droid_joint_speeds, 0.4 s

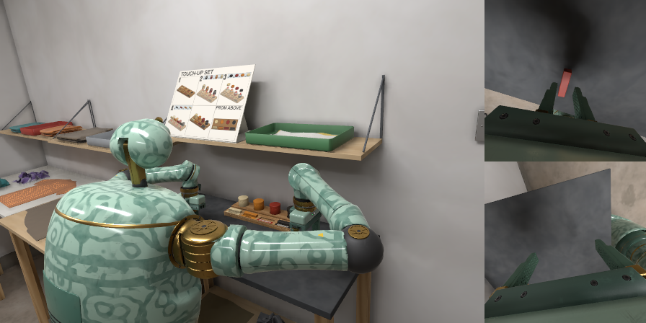R joints 106 68 -79 122 140 -124 7, 443 -309 92, 0 0 -100, -100 0 0, 110. L joints 97 46 -79 122 138 -122 -51, 419 171 44, -14 -3 -99, 18 -98 0, 31. Torso joints 203. Base. Camera -309 -704 613, 74 61 -28, 61 -79 -9

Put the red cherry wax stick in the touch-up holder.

[0.00, 0.00, 0.00, 0.00, 0.00, 0.00, 0.00, 0.00, 0.00, 0.01, 0.00, 0.02, 0.01, -0.01, -0.01, 0.72, 0.000, 0.000, 0.000, 0.000]
